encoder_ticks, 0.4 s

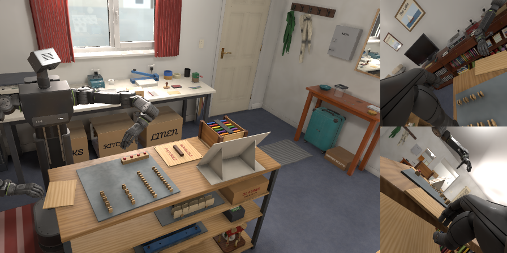R joints 38 51 -61 87 140 -41 -93, 496 -129 9, 15 56 -82, 21 79 58, 19, tips 13 25 104, 18 56 105, 4 57 105, -10 58 102, -23 60 92. L joints 100 49 -90 51 135 -79 -67, 617 319 287, 8 -19 -98, -37 91 -21, 81, tips 13 10 103, 18 -89 104, 3 -90 105, -11 -90 102, -24 -88 86. Torso joints 754. Base. Camera 1773 -64 1079, -74 47 -48, 49 86 9
2475,2628,1357,3043,3638,1580,989,19,13,25,104,18,56,105,4,57,105,-10,58,102,-23,60,92,3190,2609,1022,2627,3585,1144,1289,81,13,10,103,18,-89,104,3,-90,105,-11,-90,102,-24,-88,86,754,0,0,2048

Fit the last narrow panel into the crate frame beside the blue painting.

2476,2626,1355,3041,3637,1581,989,25,13,21,105,18,58,105,3,58,105,-10,59,102,-23,60,92,3190,2609,1022,2627,3585,1144,1289,81,13,10,103,18,-89,104,3,-90,105,-11,-90,102,-24,-88,86,754,0,0,2048
